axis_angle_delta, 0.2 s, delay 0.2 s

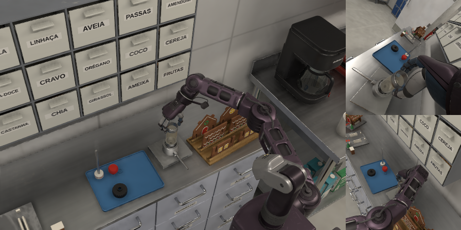R 597 -66 160, 0 0 -100, 5 100 0, 51, tips 13 7 104, 20 71 106, 5 71 106, -8 34 56, -18 33 50. Base. Camera -207 556 1322, 54 -42 -73, -56 -83 6

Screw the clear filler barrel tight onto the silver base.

position: 0.0 0.0 0.0; rotation: -0.52 0.01 -0.85 0.9; gripper: 3.9; thumb: 0.0 0.6 0.0; index: 0.0 -0.7 0.0; middle: 0.0 -0.8 0.0; ring: 0.0 0.0 0.0; little: 0.0 0.0 0.0
